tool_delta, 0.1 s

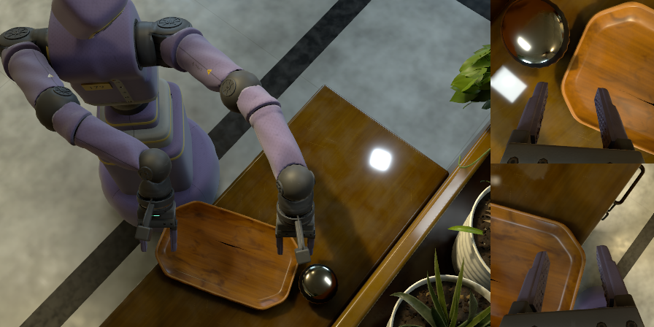R -188 1082 277, -4 78 -63, -100 -6 -2, 47. L 81 1082 268, 4 90 -43, -100 6 4, 47. Camera 1161, -1 92 38, 100 2 0

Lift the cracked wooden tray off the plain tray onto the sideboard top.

R496501505500501500500 L497500506
